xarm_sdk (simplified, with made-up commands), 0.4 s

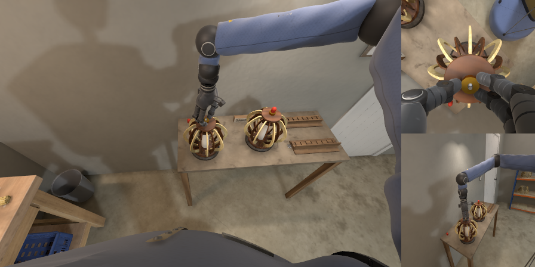R 673 55 264, 0 1 -100, -81 59 1, 22, tips 0 -22 176, 15 23 178, -15 21 178. Base. Head 8 53. Camera 132 7 865, 60 8 -80, 14 -99 0
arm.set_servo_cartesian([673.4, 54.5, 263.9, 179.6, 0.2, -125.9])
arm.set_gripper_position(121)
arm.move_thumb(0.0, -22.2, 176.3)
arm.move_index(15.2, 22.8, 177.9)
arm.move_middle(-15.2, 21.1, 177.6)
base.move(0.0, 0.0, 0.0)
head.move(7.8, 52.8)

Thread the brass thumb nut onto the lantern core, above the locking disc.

arm.set_servo_cartesian([671.2, 52.3, 262.4, 179.6, 0.5, -169.4])
arm.set_gripper_position(37)
arm.move_thumb(0.0, -15.8, 174.4)
arm.move_index(15.2, 17.3, 176.0)
arm.move_middle(-15.2, 16.1, 176.2)
